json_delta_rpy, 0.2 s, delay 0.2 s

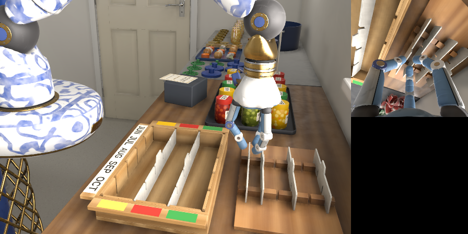R 612 -24 92, 0 -1 -100, 100 2 0, 18, tips 0 -17 147, 15 9 147, -15 9 147. Base. Camera 611 -691 427, -22 89 -39, 97 24 0

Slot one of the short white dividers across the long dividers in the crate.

{}
